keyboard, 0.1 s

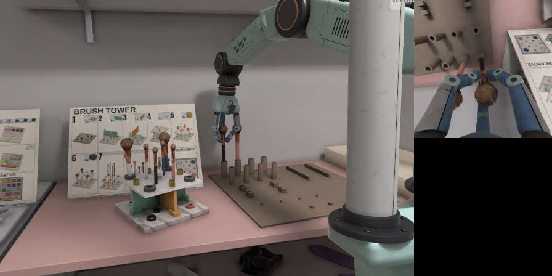R 55 220 1064, -7 100 3, -93 -8 36, 11, tips 0 -12 147, 13 8 147, -11 7 146. Base. Camera 369, 0 20 98, 100 2 0

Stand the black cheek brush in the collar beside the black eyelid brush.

> r5 x11
